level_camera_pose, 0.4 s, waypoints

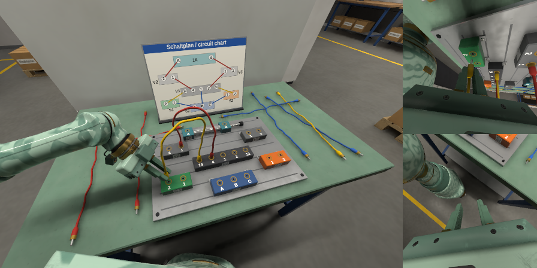R 432 317 25, -39 90 19, 43 -1 90, 34. L -109 400 205, 62 76 -17, 26 0 97, 13. Base. Head 6 47. Camera 498, 0 74 68, 100 0 0
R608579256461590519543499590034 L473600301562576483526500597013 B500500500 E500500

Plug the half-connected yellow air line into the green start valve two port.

L473601301563576483526500597000
